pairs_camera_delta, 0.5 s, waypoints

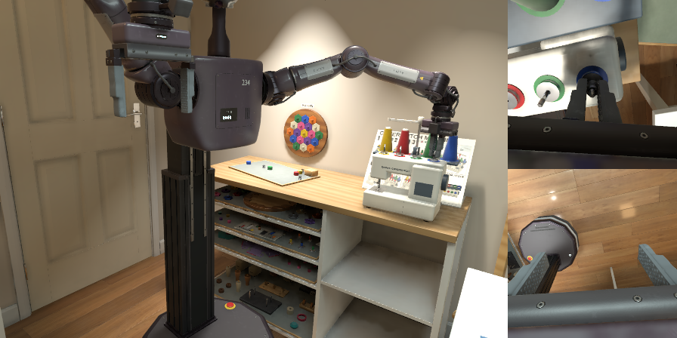R -159 -100 563, -3 97 25, -69 16 -71, 110. L 663 -57 1273, -3 97 26, 59 22 -77, 13. Base. Camera 1251, 3 -97 -25

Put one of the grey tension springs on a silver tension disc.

R: position x=+0 y=+0 z=+0 rotation rx=+0.0 ry=+0.0 rz=-0.1 | L: position x=+0 y=+2 z=+1 rotation rx=+0.0 ry=-0.1 rz=+0.0 grip=+12 | base forward=+0 left=+0 turn_left=+0.0
